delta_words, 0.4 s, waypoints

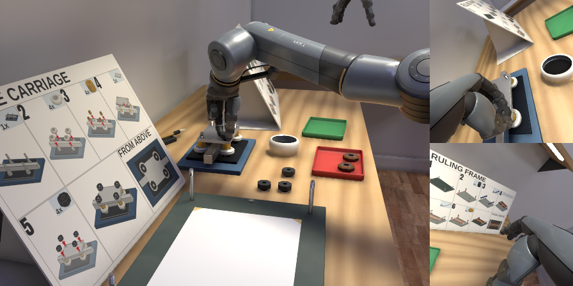R 412 101 1366, 0 100 0, -74 0 68, 96, tips 17 -13 122, 29 106 123, 6 107 125, -18 107 121. L 27 315 957, -1 100 0, 18 0 -98, 18, tips 19 -30 123, 25 -66 125, 6 -63 124, -14 -43 56. Camera 395, 0 34 94, 100 0 0

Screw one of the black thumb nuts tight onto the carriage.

R left 1 tipaway 0 L left 1 down 1 cw 2 close 15t498470487i499518494m500513495r500500500
